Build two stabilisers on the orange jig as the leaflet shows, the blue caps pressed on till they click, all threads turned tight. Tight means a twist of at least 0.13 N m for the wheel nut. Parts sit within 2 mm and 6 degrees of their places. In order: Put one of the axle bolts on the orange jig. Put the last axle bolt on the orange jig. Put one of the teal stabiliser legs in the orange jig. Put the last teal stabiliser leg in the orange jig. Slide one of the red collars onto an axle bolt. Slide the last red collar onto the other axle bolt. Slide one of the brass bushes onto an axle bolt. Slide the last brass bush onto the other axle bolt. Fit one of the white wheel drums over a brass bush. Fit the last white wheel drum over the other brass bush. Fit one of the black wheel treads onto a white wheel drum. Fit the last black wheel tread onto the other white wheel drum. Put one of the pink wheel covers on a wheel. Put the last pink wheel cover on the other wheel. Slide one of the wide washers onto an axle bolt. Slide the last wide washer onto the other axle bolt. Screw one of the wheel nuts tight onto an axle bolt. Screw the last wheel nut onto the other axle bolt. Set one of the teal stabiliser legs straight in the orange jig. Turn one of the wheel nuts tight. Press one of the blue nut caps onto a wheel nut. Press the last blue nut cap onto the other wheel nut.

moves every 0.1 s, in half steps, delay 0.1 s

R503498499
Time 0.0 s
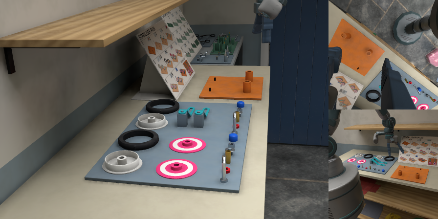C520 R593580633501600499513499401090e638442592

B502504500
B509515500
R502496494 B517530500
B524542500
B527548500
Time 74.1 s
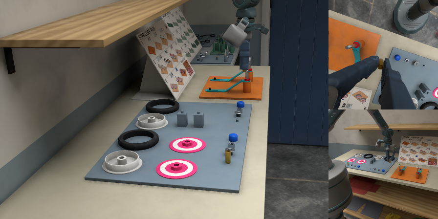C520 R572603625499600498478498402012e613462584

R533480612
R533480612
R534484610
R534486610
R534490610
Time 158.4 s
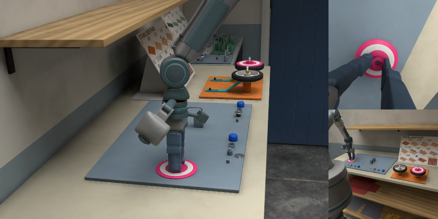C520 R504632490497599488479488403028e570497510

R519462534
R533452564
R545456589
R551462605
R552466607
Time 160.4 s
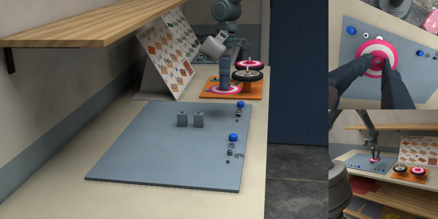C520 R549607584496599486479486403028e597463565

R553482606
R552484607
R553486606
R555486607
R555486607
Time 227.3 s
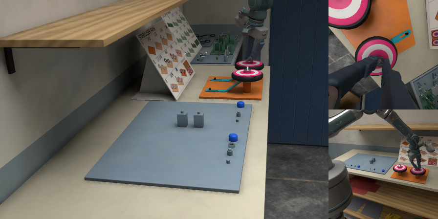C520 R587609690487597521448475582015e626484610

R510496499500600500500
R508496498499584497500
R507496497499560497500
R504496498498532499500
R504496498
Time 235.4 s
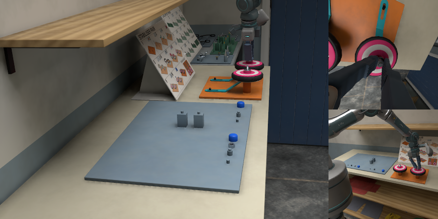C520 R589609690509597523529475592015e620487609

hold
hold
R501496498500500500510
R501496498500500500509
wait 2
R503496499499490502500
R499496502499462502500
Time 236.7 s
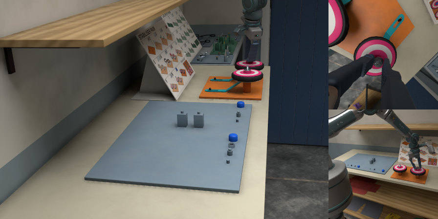C520 R588609691497597524484476596024e624485610

R494496494500400500500
R494498491499398502500
R496496488499394502500
R497498486499386502500
R498498484500378500500
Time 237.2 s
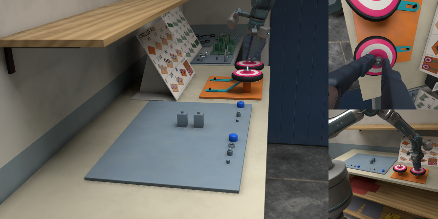C520 R585609689478597511413475542024e629487613

R501498484500374500500
R504498483499372502500
R510498485499372502500
R511498486499372502500
R515496488500372500500
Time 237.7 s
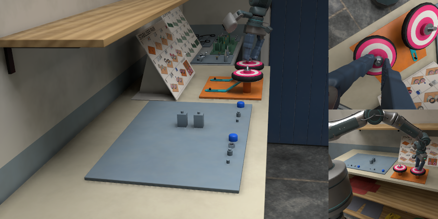C520 R585609686479597485422474443024e630499619

R514496490500372500500
R514496493500372500500
R517498496498372499500
R517498499498374499500
R516498501498374499500
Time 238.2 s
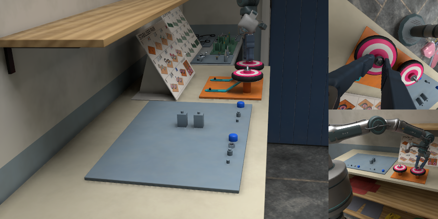C520 R588609685503597474517474405024e624515620

R514496504500372500500
R513496506500372500500
R509496508500378500500
R506498509500386500500
R502496508502408501500
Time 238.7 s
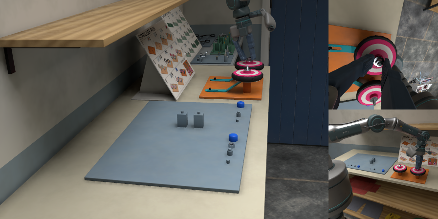C520 R591609686523596487589474463024e618510616

R500496504503434499476
R499496502503462499500
hold
hold
hold
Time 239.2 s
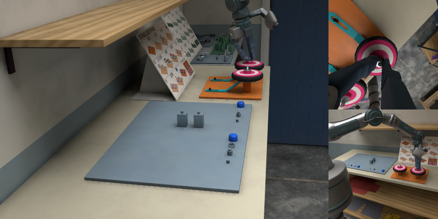C520 R591609688526597503594474521016e617502613

R500496496500522500500
R500496493499550502500
R499496490501582503500
R500496488502606501500
R499496487502620501500
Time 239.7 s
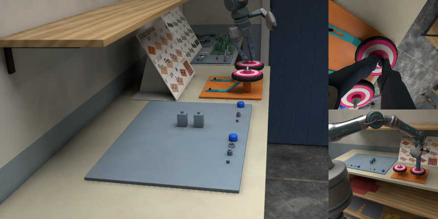C520 R591609688527596497596473500015e617507615

R496496488502622501500
R495496490501622503500
R493496493501624503500
R492498495501624503500
R492498497502624501500
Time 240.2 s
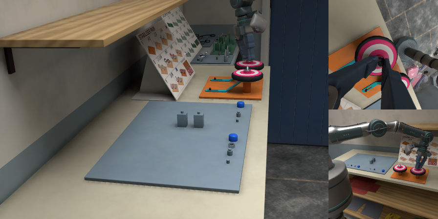C520 R589609685510596475541473413014e622518619

R491498499502622501500
R492498502502622501500
R493498503502622501500
R495498504500624500500
R496498507500624500500
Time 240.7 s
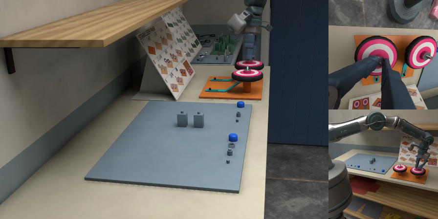C520 R586609686484597479443474422014e629504620

R497498508500624500500
R500498507500622500500
R502498508500622500500
R503498509500618500500
R505498508500612500500
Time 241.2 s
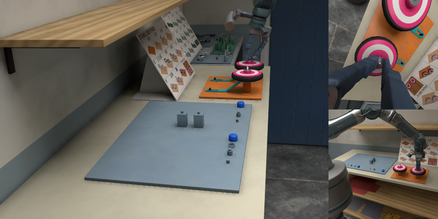C520 R586609688475597503404474513014e631489615

R506498506500594500500
R505496503500566500500
R503496502500544500500
R502496501500534500500
R502496501500532500500
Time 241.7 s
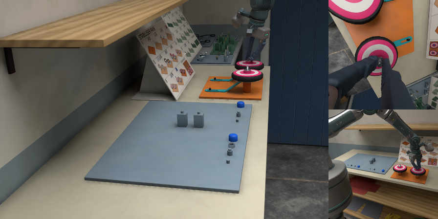C520 R587609690483597519434475571014e628484611

R502496501500530500500
R502496501498534499500
R504496500498548499500
R504496500500556500500
R504496500500552500500
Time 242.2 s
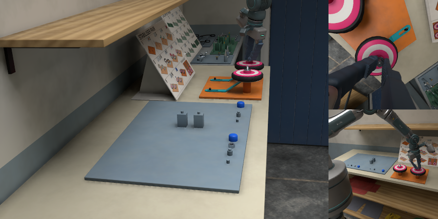C520 R588609690490597522458476587014e625484610

R503496499500540500500
R502496501500522500500
R500496500
hold
hold
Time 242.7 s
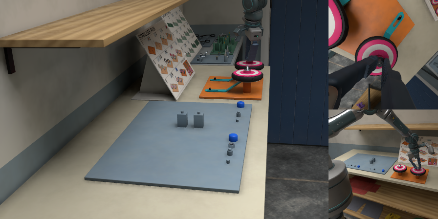C520 R588609690498597525489475596014e623485610

R501498498
hold
hold
hold
R501496498500500500511
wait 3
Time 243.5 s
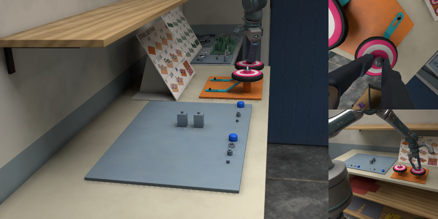C520 R588609690498597525489475596026e623485609

hold
R502486501
R498472499497496501500
R493458474496482500500
R488456442491464499500
R479466408488444497500
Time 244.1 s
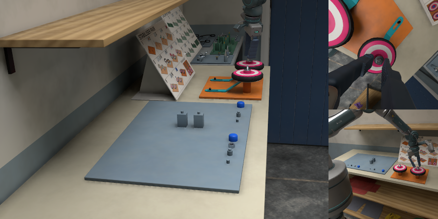C520 R587604688496597523481477596025e624482608

R473482390485432493500
R473494383487426491500
R474500381485426490500
R474502381486426489500
R474506381487424487500
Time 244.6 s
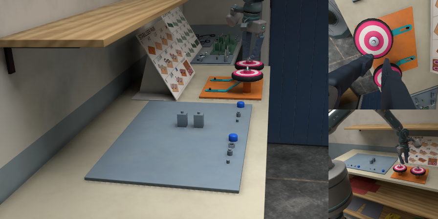C520 R581601664493599510434488574025e622470599

R474506381490424489500
R476508379492424490500
R474508381497426493500
R473510383499426497500
R473510383498424499500
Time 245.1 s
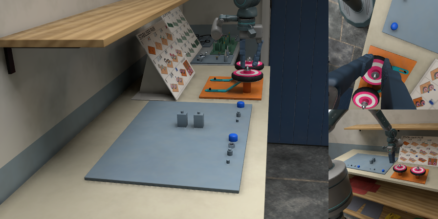C520 R574604631500600501401500513025e614464588

R472510384497424501500
R472512384497426501500
R474514386499426502500
R473514383500424500500
R473514383498424499500
